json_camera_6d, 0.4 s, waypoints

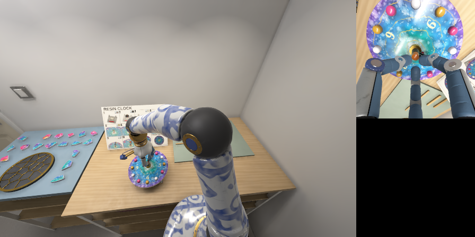R -167 221 631, 0 77 64, -15 -63 76, 14, tips 0 -16 144, 12 8 144, -13 7 144. Base. Camera 704, 0 -77 -64
{"arm": {"position": [-0.167, 0.221, 0.631], "rotation": [-0.989, 0.093, -0.113, -0.146, -0.633, 0.760], "gripper": 0.014, "thumb": [0.000, -0.016, 0.144], "index": [0.012, 0.008, 0.144], "middle": [-0.013, 0.007, 0.144]}, "base": [0.000, 0.000, 0.000]}

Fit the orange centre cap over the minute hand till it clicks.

{"arm": {"position": [-0.167, 0.219, 0.630], "rotation": [-0.989, 0.094, -0.112, -0.146, -0.632, 0.761], "gripper": 0.029, "thumb": [0.000, -0.023, 0.146], "index": [0.020, 0.012, 0.146], "middle": [-0.020, 0.012, 0.146]}, "base": [0.000, 0.000, 0.000]}
